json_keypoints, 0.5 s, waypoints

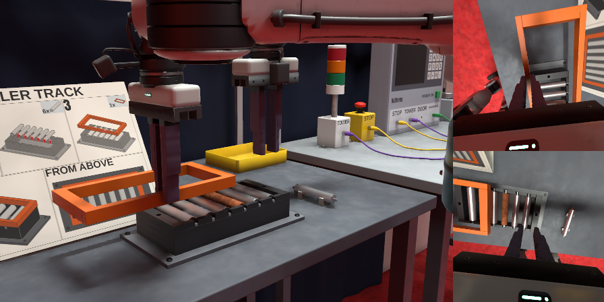R 452 -26 148, -1 -1 -100, -35 -94 1, 26. L 506 214 117, -1 0 -100, 94 -35 0, 11. Base. Camera 92 747 331, 49 -84 -22, -87 -50 -1
{"right": {"points": [452.6, -25.4, 267.8, 459.6, -4.7, 147.7, 443.8, -47.5, 148.0]}, "left": {"points": [507.1, 214.2, 236.6, 521.1, 208.1, 116.5, 491.6, 219.2, 116.7]}, "base": [0.0, 0.0, 0.000]}

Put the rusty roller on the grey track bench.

{"right": {"points": [502.2, 37.5, 215.8, 510.3, 58.6, 95.8, 494.6, 15.9, 95.9]}, "left": {"points": [540.8, 306.7, 241.4, 550.9, 302.7, 121.5, 532.0, 309.7, 121.4]}, "base": [-0.5, 0.0, 0.000]}
